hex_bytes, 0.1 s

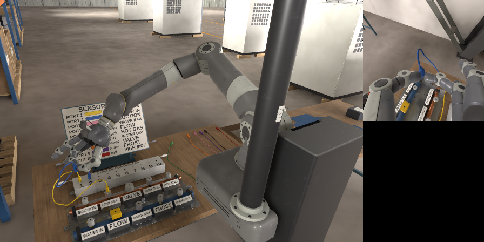R -361 585 760, -47 63 -61, -80 -1 60, 5, tips 0 -18 160, 30 93 177, 0 11 159, -30 93 176. Base. Camera 898, 1 45 89, 100 -3 0

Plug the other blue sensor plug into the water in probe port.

7127C78A78C382F791FFF800800800800800800800800800800800800800800800
